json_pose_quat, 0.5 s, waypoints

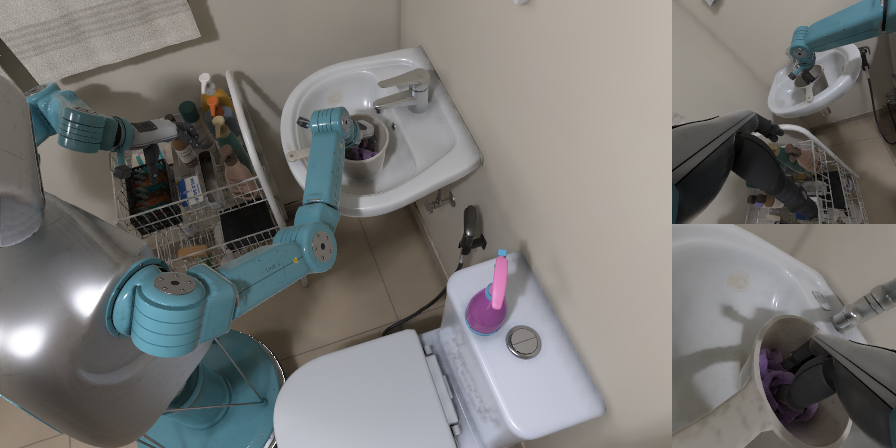R 656 -213 336, -13 4 -99, 96 -26 -14, 9, tips 15 36 124, 23 59 126, 4 62 124. L 375 55 529, 0 0 -100, -97 26 0, 96, tips 15 12 123, 21 -106 124, 4 -106 125. Camera 9 -618 1396, 38 30 -88, 46 -88 -10
{"right": {"position": [0.656, -0.213, 0.336], "rotation": [0.054, -0.791, -0.607, 0.042], "gripper": 0.009, "thumb": [0.015, 0.036, 0.124], "index": [0.023, 0.059, 0.126], "middle": [0.004, 0.062, 0.124]}, "left": {"position": [0.375, 0.055, 0.529], "rotation": [0.000, 0.608, -0.794, -0.001], "gripper": 0.096, "thumb": [0.015, 0.012, 0.123], "index": [0.021, -0.106, 0.124], "middle": [0.004, -0.106, 0.125]}}

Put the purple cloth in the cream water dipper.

{"right": {"position": [0.656, -0.213, 0.339], "rotation": [0.055, -0.791, -0.608, 0.042], "gripper": 0.053, "thumb": [0.015, 0.008, 0.124], "index": [0.021, 0.083, 0.126], "middle": [0.004, 0.082, 0.125]}}
